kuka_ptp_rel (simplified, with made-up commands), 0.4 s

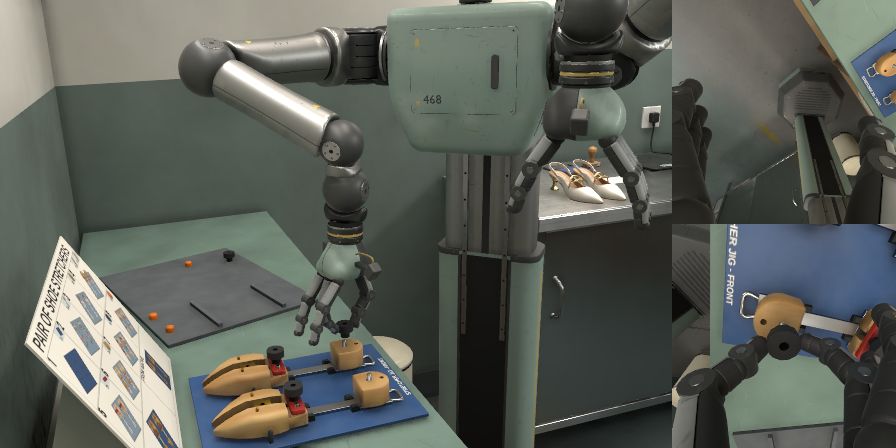R joints 93 27 -117 120 -67 -13 -153, 406 -121 945, 5 -3 -100, 89 -46 6, 24, tips 0 -22 144, 23 78 145, 0 20 147, -23 78 145. L joints 138 40 -130 111 -73 30 -118, 498 256 1207, 0 0 -100, 0 -100 0, 126, tips 0 76 145, 23 -74 147, 0 -74 147, -23 -74 147. Torso joints 857. Base. Camera 1325 354 1429, -85 -45 -29, -45 89 -4

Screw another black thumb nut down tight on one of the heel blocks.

R: PTP_REL {A1 -0.38, A2 0.11, A3 -0.25, A4 -0.46, A5 0.33, A6 -0.31, A7 -0.58}
R: GRIP(8.9)
